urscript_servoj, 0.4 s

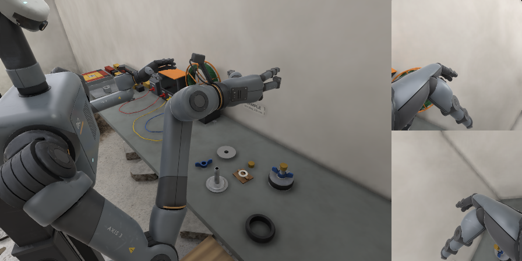R joints 28 24 -20 133 2 -66 116, 588 -73 1366, 59 80 -10, 81 -59 2, 96, tips 17 -13 122, 29 106 123, 6 107 125, -13 40 67. L joints -38 34 29 121 -28 25 151, 428 429 1240, 70 -71 -2, -67 -66 -34, 96, tips 17 13 122, 29 -106 123, 6 -107 125, -18 -107 121. Torso joints 769. Base. Camera 286 -588 1595, 21 80 -57, 96 -29 -6
servoj([0.4862, 0.4193, -0.3477, 2.3165, 0.0362, -1.1478, 2.0315]) # right
rq_move(0) # right
set_thumb([0.017, -0.013, 0.122]) # right
set_index([0.029, 0.106, 0.123]) # right
set_middle([0.006, 0.107, 0.125]) # right
set_ring([-0.013, 0.040, 0.067]) # right
servoj([-0.6687, 0.5923, 0.5114, 2.1037, -0.4921, 0.4296, 2.6368]) # left
rq_move(0) # left
set_thumb([0.017, 0.013, 0.122]) # left
set_index([0.029, -0.106, 0.123]) # left
set_middle([0.006, -0.107, 0.125]) # left
set_ring([-0.018, -0.107, 0.121]) # left
set_torso([0.769])
set_base([0.000, 0.000, 0.0000])

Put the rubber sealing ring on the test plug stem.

servoj([0.2686, 0.6517, -0.2368, 2.3233, 0.4408, -0.9631, 1.7597]) # right
set_ring([-0.013, 0.041, 0.067]) # right
servoj([-0.6338, 0.9795, 0.3220, 1.9550, -0.5954, 0.4019, 2.6790]) # left
